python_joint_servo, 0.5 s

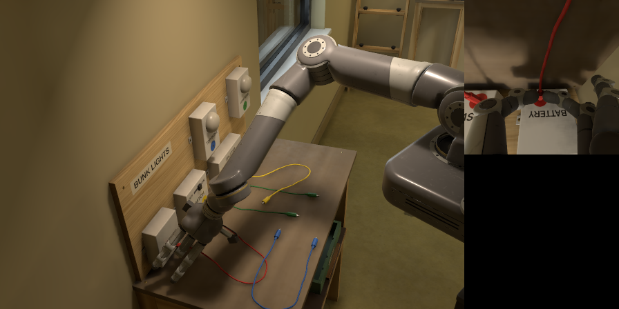R joints 1 86 58 100 -148 59 -8, 558 446 55, 45 30 -84, -45 89 7, 6, tips 0 -17 159, 30 101 173, 0 12 160, -30 101 173. Torso joints 930. Camera -273 885 976, 66 -50 -56, -64 -76 -7
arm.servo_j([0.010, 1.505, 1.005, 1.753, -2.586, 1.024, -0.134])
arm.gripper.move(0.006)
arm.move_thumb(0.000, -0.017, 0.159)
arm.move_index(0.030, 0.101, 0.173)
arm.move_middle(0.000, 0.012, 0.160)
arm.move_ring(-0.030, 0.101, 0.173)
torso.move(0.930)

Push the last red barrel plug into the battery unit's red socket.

arm.servo_j([0.003, 1.508, 1.007, 1.728, -2.569, 1.011, -0.148])
arm.gripper.move(0.000)
arm.move_thumb(0.000, 0.001, 0.147)
arm.move_index(0.030, 0.097, 0.175)
arm.move_middle(0.000, -0.017, 0.140)
arm.move_ring(-0.030, 0.097, 0.175)
